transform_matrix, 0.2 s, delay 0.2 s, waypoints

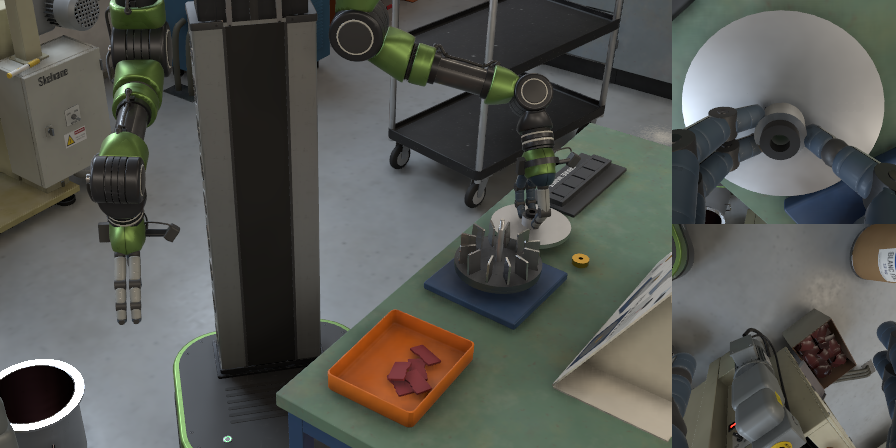R 398 -282 73, 27 -5 -96, 96 -9 27, 126, tips 0 -75 146, 12 74 147, -12 74 147. L 260 481 43, 0 0 -100, 100 0 0, 24, tips 0 21 143, 12 -22 146, -12 -20 146. Base. Camera 1739 -213 1084, -82 17 -55, 21 98 0
right matrix: 0.096 0.959 0.266 0.398 0.995 -0.087 -0.049 -0.282 -0.024 0.270 -0.963 0.073; gripper: 0.126; thumb: 0.000 -0.075 0.146; index: 0.012 0.074 0.147; middle: -0.012 0.074 0.147
left matrix: -0.003 1.000 0.001 0.260 1.000 0.003 0.001 0.481 0.001 0.001 -1.000 0.043; gripper: 0.024; thumb: 0.000 0.021 0.143; index: 0.012 -0.022 0.146; middle: -0.012 -0.020 0.146
base: 0.000 0.000 0.000

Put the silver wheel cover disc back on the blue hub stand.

right matrix: 0.093 0.962 0.255 0.398 0.995 -0.084 -0.047 -0.282 -0.023 0.258 -0.966 0.073
left matrix: -0.016 1.000 0.000 0.272 1.000 0.016 0.000 0.471 0.000 0.000 -1.000 0.118; gripper: 0.011; thumb: 0.000 -0.008 0.129; index: 0.012 0.003 0.136; middle: -0.012 0.004 0.135
base: 0.000 0.000 -0.001
